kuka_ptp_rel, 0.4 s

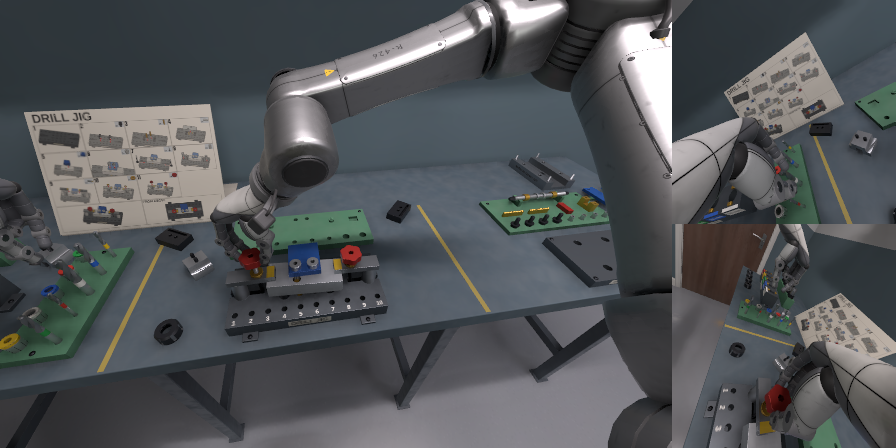R joints 113 45 -91 114 -90 42 -140, 452 86 138, 0 0 -100, 50 86 0, 28, tips 15 26 134, 26 71 135, 6 69 135, -11 47 60. L joints 103 110 -85 127 -95 72 -125, 462 381 192, 0 0 -100, -97 -23 0, 6, tips 16 -34 134, 17 -67 135, 7 -47 80, -11 -43 71. Torso joints 619. Base. Head -9 41. Camera 137 -11 466, 74 -12 -66, -16 -99 0

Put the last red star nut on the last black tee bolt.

R: PTP_REL {A1 -0.23, A2 -0.10, A3 -0.06, A4 -0.21, A5 -0.12, A6 -0.06, A7 -0.17}
R: GRIP(13.2)
R: SET_thumb({thumb_x -1.1, thumb_y 0.6, thumb_z -0.7})
